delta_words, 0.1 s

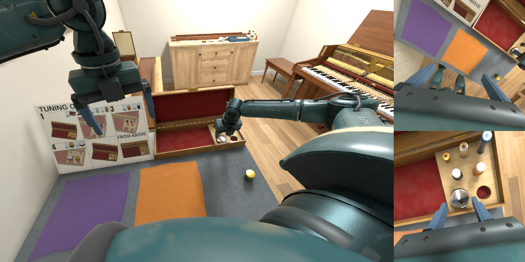R 131 520 510, -5 96 28, 98 -1 20, 57. L -167 223 267, 0 100 0, 87 0 50, 110. Base. Camera 594, 0 69 72, 100 0 0

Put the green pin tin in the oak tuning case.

R right 13 up 23 near 28 tipaway 0 L right 0 B500500500
